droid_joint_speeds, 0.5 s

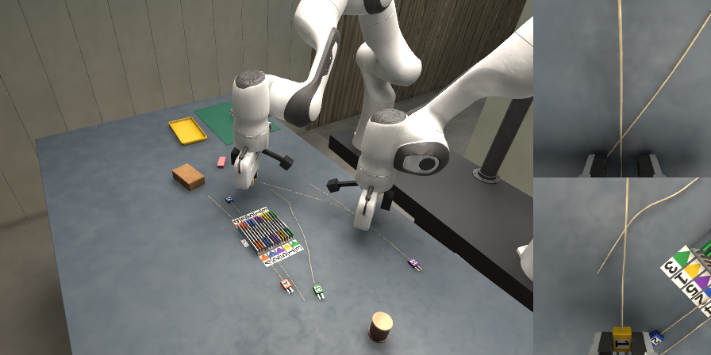R joints 3 29 17 104 -11 49 -114, 678 -159 57, 0 0 -100, 67 75 0, 15. L joints 24 11 12 138 -4 31 -12, 462 64 15, 0 0 -100, -77 -63 0, 26. Camera 997 544 642, -37 -71 -60, -89 46 0

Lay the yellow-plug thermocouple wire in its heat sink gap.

[0.00, 0.00, 0.00, 0.00, 0.00, 0.00, 0.00, 1.00, 0.00, 0.00, 0.00, 0.00, 0.00, 0.00, 0.00, 0.87]
